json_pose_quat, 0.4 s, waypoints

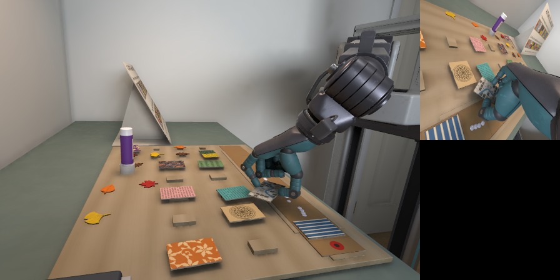R 641 318 891, -1 2 -100, 49 -87 -2, 16, tips 17 22 105, 17 74 105, 7 33 76, -8 29 69, -17 31 61. Base. Camera 909 666 1100, -36 -90 -26, -93 36 5
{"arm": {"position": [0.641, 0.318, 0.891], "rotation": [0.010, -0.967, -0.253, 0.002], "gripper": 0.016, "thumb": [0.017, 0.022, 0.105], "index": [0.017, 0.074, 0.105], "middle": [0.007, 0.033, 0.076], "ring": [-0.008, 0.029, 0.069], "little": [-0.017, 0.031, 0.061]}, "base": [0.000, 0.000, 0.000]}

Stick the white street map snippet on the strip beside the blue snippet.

{"arm": {"position": [0.621, 0.341, 0.890], "rotation": [0.013, -0.995, -0.103, 0.002], "gripper": 0.001, "thumb": [0.017, 0.026, 0.104], "index": [0.017, 0.070, 0.104], "middle": [0.007, 0.033, 0.075], "ring": [-0.008, 0.029, 0.068], "little": [-0.017, 0.032, 0.061]}}
